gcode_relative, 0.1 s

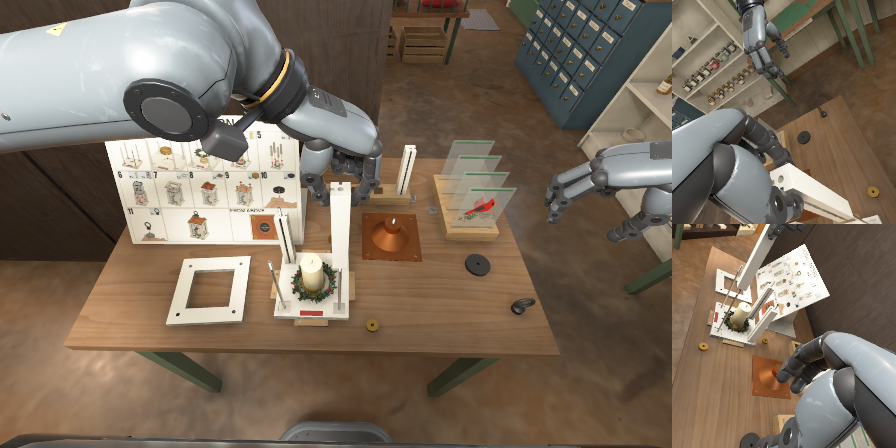R 385 -330 1168, 0 1 -100, 50 86 0, 56, tips 17 10 123, 27 83 125, 6 83 125, -13 40 67. L 384 -2 1216, 1 1 -100, -24 97 0, 9, tips 17 -28 123, 25 -61 124, 6 -45 63, -14 -42 57. Base. Head 1 53. Camera 125 1 1497, 60 1 -80, 2 -100 0

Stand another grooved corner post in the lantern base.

T1 G91 G1 X0.0 Y0.0 Z0.0 A0.0 B0.0 C0.0 S56.8
T2 G91 G1 X0.1 Y0.2 Z-2.1 A0.0 B0.0 C0.0 S0.0
